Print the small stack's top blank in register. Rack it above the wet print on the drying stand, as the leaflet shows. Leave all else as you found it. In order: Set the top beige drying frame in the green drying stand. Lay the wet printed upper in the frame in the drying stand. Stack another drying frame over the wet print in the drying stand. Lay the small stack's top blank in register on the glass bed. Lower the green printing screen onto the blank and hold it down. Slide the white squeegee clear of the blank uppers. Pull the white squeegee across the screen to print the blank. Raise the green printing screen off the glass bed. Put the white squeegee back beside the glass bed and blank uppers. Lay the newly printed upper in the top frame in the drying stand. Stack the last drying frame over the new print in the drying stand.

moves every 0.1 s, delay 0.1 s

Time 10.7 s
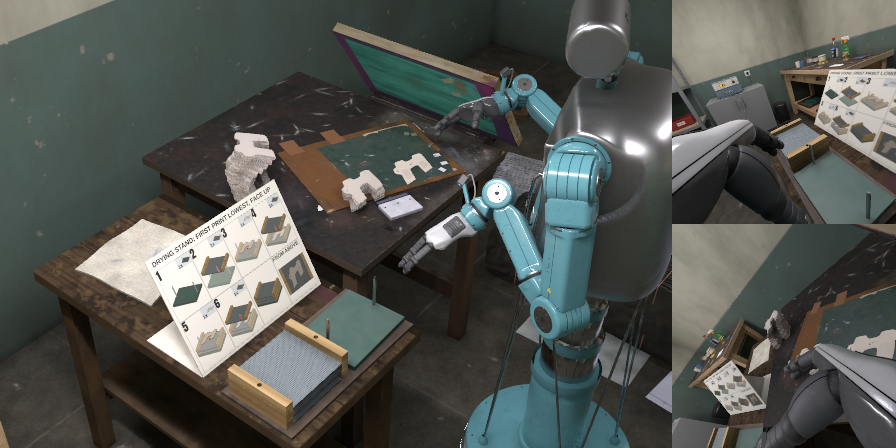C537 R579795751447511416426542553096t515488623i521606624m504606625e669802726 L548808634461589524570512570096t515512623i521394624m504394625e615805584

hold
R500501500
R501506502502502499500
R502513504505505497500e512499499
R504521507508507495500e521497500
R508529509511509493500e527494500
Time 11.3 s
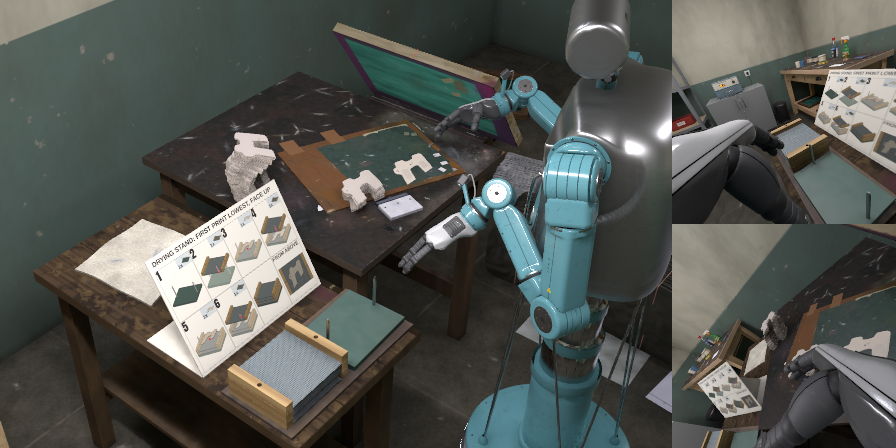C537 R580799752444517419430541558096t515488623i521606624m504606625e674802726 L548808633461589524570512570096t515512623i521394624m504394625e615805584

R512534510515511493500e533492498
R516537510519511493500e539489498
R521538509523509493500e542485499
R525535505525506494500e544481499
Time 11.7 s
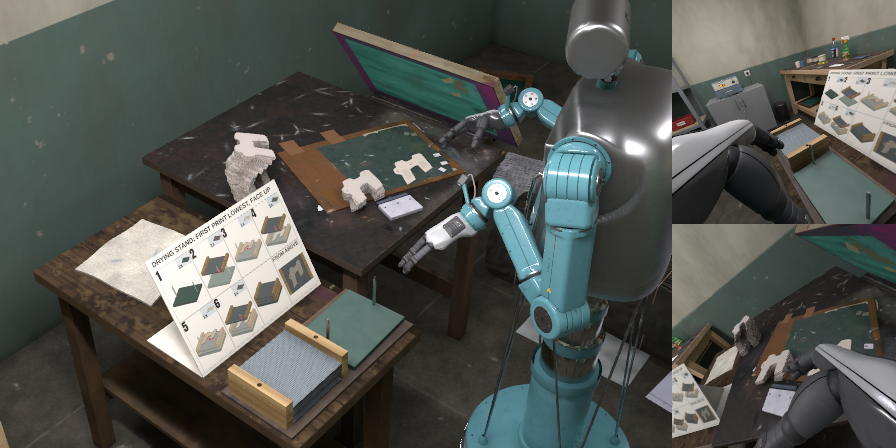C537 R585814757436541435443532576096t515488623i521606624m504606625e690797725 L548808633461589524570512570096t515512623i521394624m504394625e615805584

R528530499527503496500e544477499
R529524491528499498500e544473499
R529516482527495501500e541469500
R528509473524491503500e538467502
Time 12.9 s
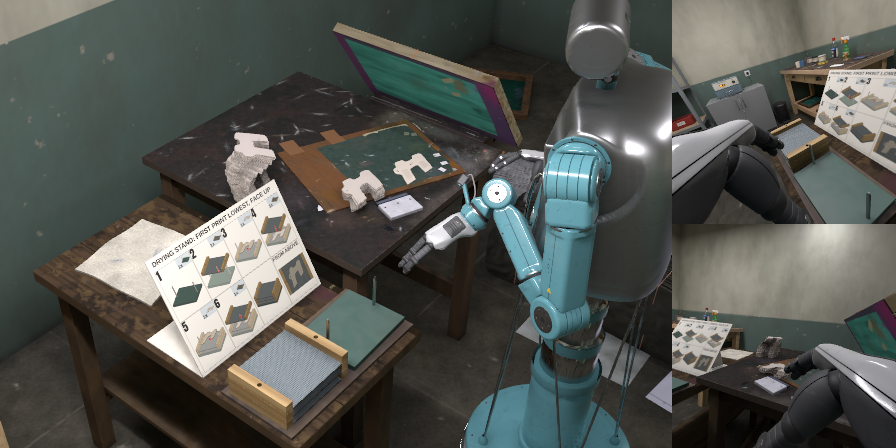C537 R616823726436568464426460555096t515488623i521606624m504606625e725763728 L548808634461589524570512570096t515512623i521394624m504394625e615805584

R503498495500498501500
hold
hold
hold
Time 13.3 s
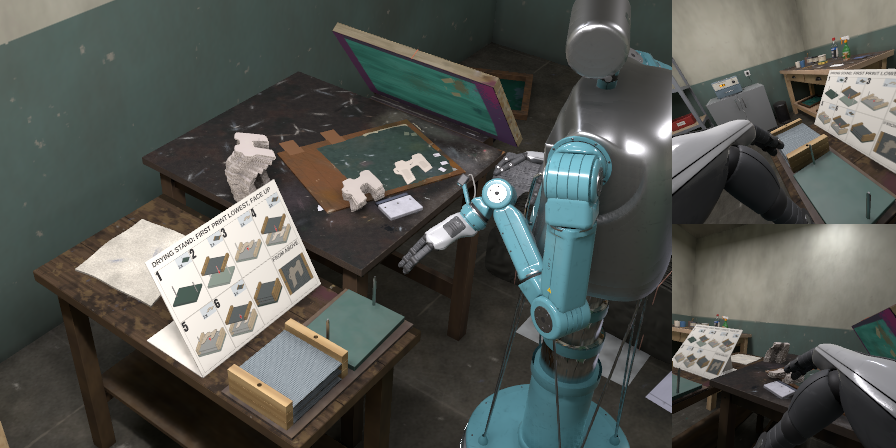C537 R617822723436567462425459552096t515488623i521606624m504606625e725762728 L548808634461589524570512570096t515512623i521394624m504394625e615805584

R500500500
hold
L497499500500500501500
L494498500499501503500
L489497500498502505500e498501498
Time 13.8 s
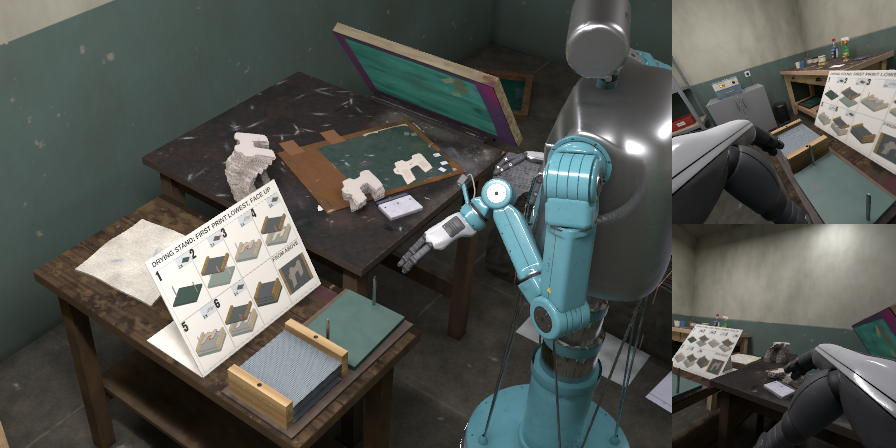C537 R617822723436567462425459552096t515488623i521606624m504606625e725762728 L547807634459588524570513570096t515512623i521394624m504394625e614805583

L485495500497503508500e499501498
L481493500497504510500e498500496
L477491501496505512500e496499494
L474489501494506514500e495498493
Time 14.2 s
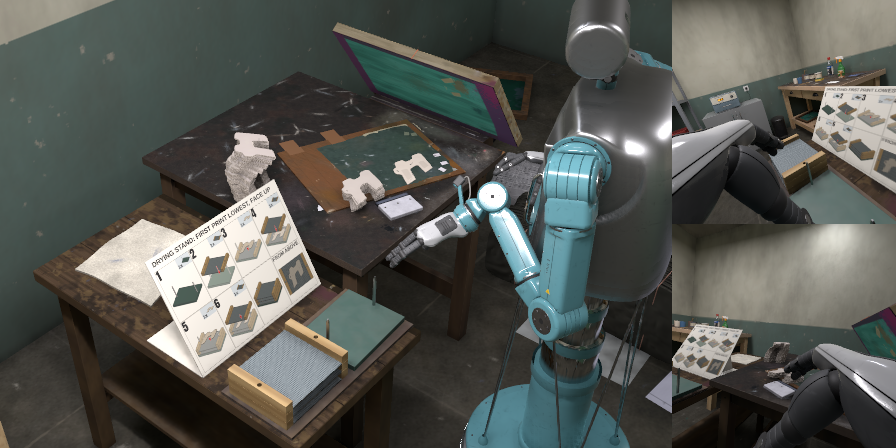C537 R617822723436567462425459552096t515488623i521606624m504606625e725762728 L539804634449583522571526565096t515512623i521394624m504394625e613805582

L472487502493508516500e494499492
L470485503492509517500e493499491
L469484503490510518500e493498491
L469482505488512520500e493497490
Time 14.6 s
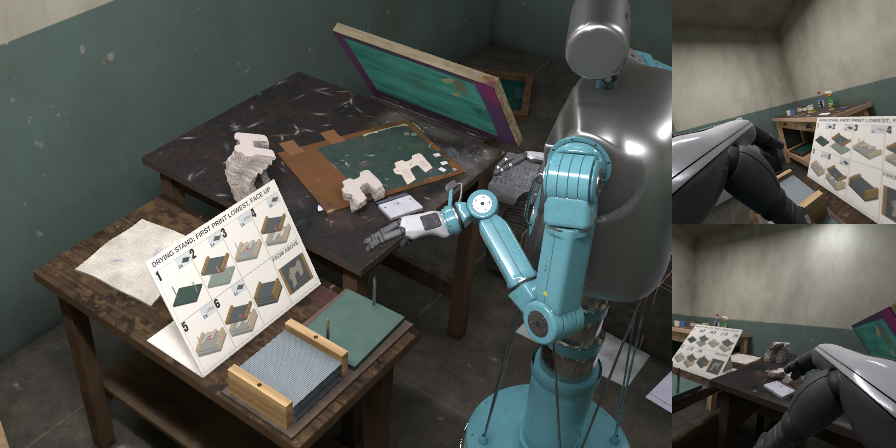C537 R617822723436567462425459552096t515488623i521606624m504606625e725762728 L526798635433571520569551551096t515512623i521394624m504394625e610804579

L471482507486514520500e492497488
L472482509484515520500e490497488
L474484510482516521500e490496488
L477487512480517520500e490496487
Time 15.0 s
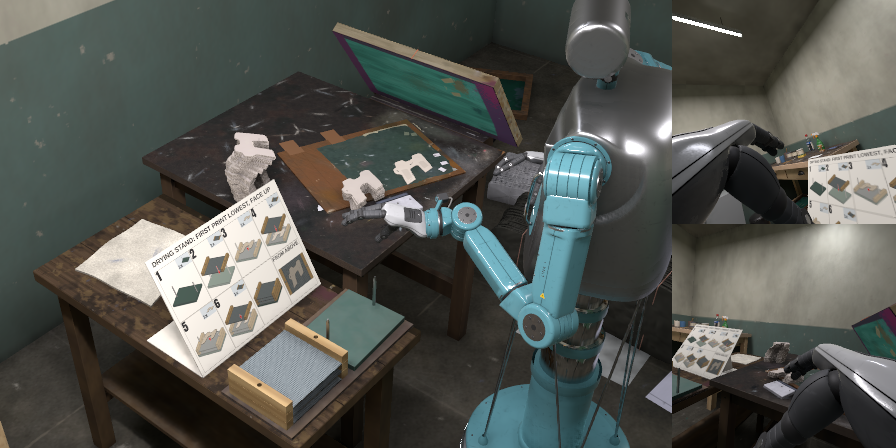C537 R617822723436567462425459552096t515488623i521606624m504606625e725762728 L513790638419554521558578522096t515512623i521394624m504394625e606803575

L480492513478519519500e490495487
L483497513477520518500e490495486
L486503513475520516500e489494486
L489510512473521514500e488493486
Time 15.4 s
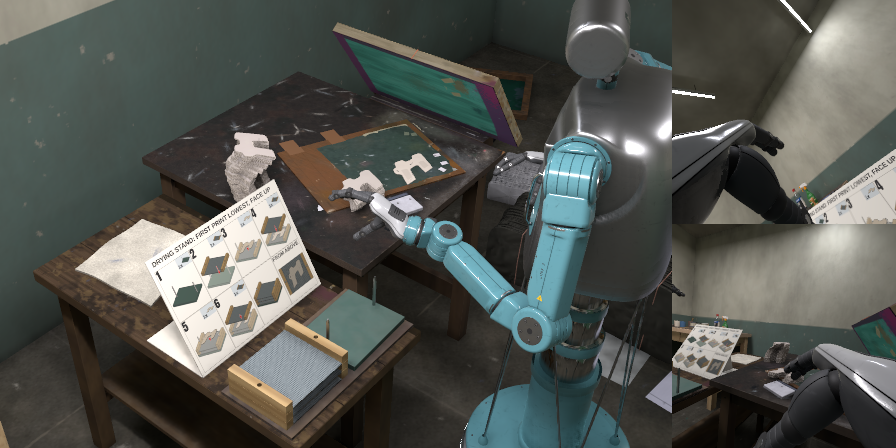C537 R617822723436567462425459552096t515488623i521606624m504606625e725762728 L505788644413541529536591479096t515512623i521394624m504394625e602801569

L491516509472522512500e488493486
L494522505472522510500e488493487
L496527500472522507500e487492487
L498531494472522504500e486490486
